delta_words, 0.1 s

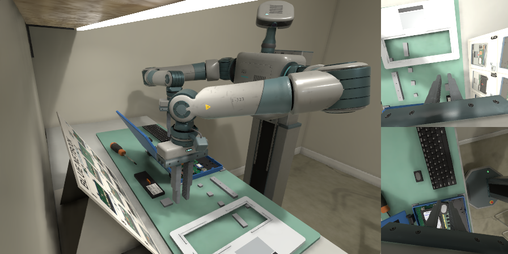R -64 388 965, -1 100 0, 98 1 22, 25. L -5 387 504, 0 100 0, -82 0 -58, 20. Base. Camera 462, 2 34 94, 100 -6 0

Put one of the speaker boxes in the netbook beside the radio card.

R right 42 down 14 away 10 ccw 19 tipright 1 close 25 L right 0 B500500500
